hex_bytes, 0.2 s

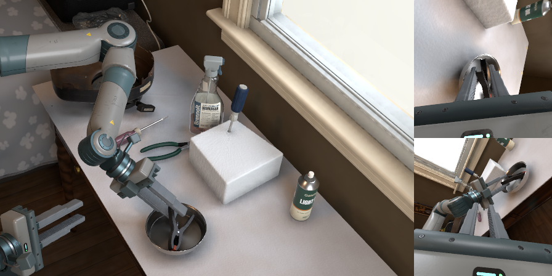R -209 977 779, 60 25 76, 11 92 -38, 25. L 7 1112 899, 74 65 -17, 61 -76 -22, 30. Camera 1160, 5 69 72, 100 -7 0

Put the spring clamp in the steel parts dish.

8008007FF800800800CE17FE7EF78F800800800C41
